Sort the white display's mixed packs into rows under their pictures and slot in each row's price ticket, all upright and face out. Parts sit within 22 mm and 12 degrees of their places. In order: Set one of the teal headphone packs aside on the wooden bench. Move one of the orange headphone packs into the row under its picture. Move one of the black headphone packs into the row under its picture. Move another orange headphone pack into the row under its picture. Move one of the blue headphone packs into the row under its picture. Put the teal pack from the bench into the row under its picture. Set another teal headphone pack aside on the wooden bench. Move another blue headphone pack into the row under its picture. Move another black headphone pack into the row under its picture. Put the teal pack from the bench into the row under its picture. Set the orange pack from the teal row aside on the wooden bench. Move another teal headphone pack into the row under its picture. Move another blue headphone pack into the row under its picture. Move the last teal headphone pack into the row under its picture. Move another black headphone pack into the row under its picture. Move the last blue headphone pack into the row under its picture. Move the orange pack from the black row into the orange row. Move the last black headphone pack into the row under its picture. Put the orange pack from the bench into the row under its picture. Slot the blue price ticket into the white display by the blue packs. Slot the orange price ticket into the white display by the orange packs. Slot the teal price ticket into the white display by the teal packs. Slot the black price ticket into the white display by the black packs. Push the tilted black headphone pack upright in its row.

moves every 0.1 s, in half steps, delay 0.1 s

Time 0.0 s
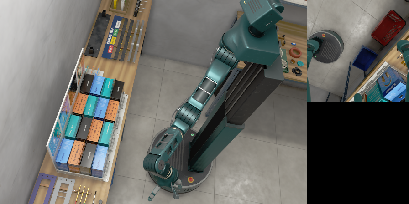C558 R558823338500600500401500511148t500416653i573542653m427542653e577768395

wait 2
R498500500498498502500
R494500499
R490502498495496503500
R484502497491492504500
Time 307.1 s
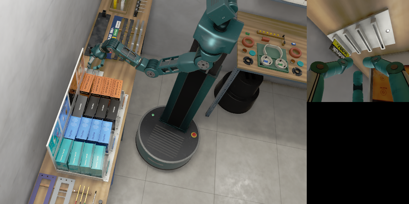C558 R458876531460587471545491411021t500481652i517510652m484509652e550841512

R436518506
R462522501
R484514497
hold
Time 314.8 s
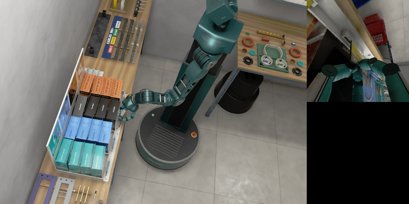C558 R512881446462584461544479413000t500495652i511506651m493504652e590866480

R500500502
R494502505500498500500
R491504507498496500500
R490504505
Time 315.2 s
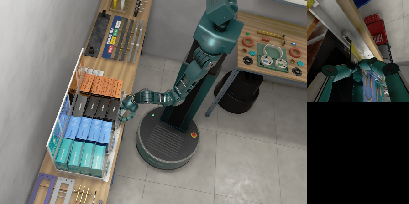C558 R512881446462584460545479413000t500495652i511506651m493504652e590866480

R494506503500498500500
R494508501
R492510501
R492508505i488493493
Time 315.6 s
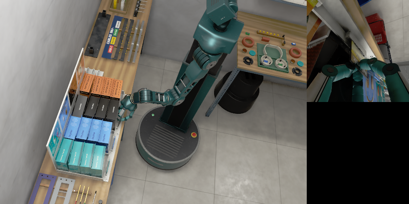C558 R510883446462583459546479414000t500495652i511506651m493504652e590866481

R495506507
R497504506502500500500
R499504506506500499500
R498504500512500499500
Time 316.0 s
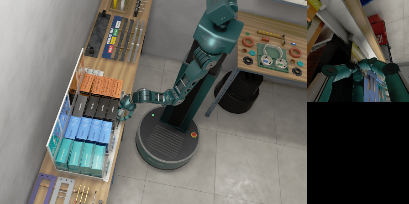C558 R509884448462584460546480413000t500495652i511506651m493504652e590866481

R497504494516500497500
R495502492518500496500
R495502492516500499500
R495502494
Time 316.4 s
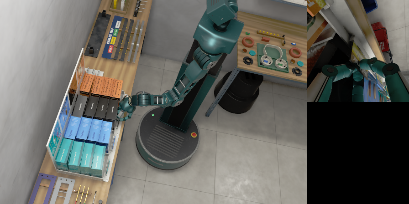C558 R509885447464588470545489412000t500495652i511506651m493504652e587865478

hold
hold
hold
R498502500501500506500
R498504498503500510500i488493494
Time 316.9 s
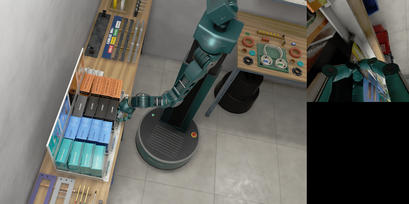C558 R508885447464589472545491411000t500495652i511506651m493504652e586864477

R500510498503498508500
R500516500500498504500
R500514500
Ri488493493
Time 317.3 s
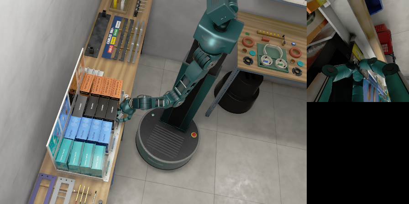C558 R508886446460587473546494412001t500495652i511506652m493504652e589865478

hold
hold
Rt500505497i494496497m507496496
R500500500t500501500i500500501m501500500
R500498500t500499500i501500500m499500500
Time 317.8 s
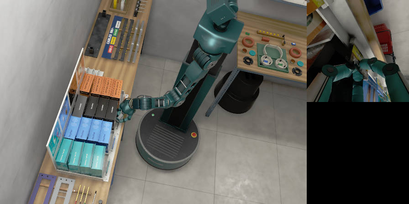C558 R508888446459587473546494412001t500494652i511506652m493504652e590866478

R502498498t500498500i501501500m499501500
Rt500498499i502501499m498501499
Rt500498499i502501499m498501499
Rt500493500i505503500m495503500
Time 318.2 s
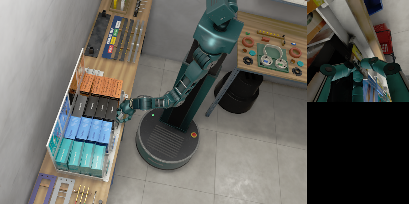C558 R509887446459587473546494412006t500492652i513508652m491505652e590866478

Rt500493501m494503500
Rt500493501i502501501m495503500
Rt500495500i499499500m498501500
Rt500496500i497498500
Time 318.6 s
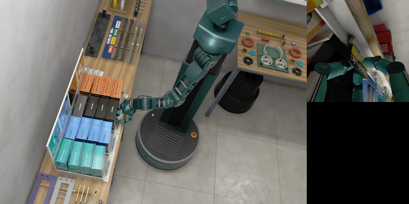C558 R509887446459587473546494412017t500486652i517510652m486508652e590866478

R500494502t500492500i501501500m497502500
R500484502498500500500t500492500
R500472502
R502466500496500500500
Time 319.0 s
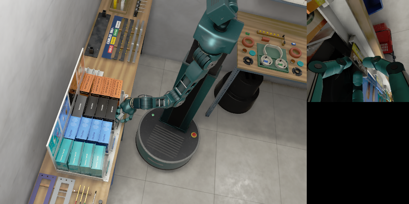C558 R509886446459587472546494411023t500479652i516509652m483510652e590866478

R514466497
R536468495498502498500t500500501
R557470491t500503500
R569474490500502502500
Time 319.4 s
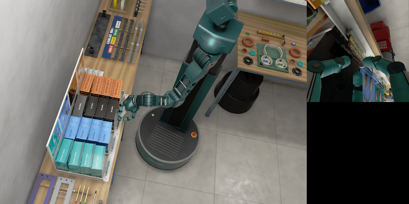C558 R514878446459586471545492411027t500476653i518510652m482510652e589865477

R565478490t500503500
R552486493500500502500
R532490495
R514496497
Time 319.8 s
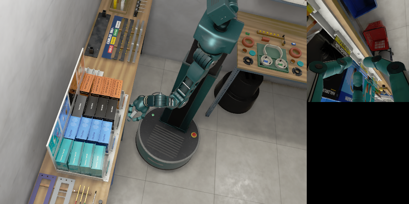C558 R525874444457586471545493411025t500479652i518510652m482510652e595867478

R504500498502500500500
R500500500
hold
R500496500
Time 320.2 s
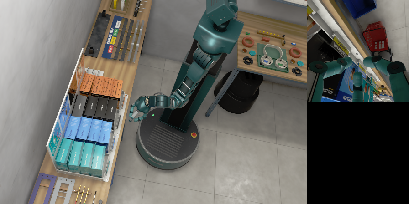C558 R527874444457586472545494411024t500479653i518510652m482510652e596867478

R500488500e500488500
R498474500e500474502
R498460500e500460500
R500448500e496454496
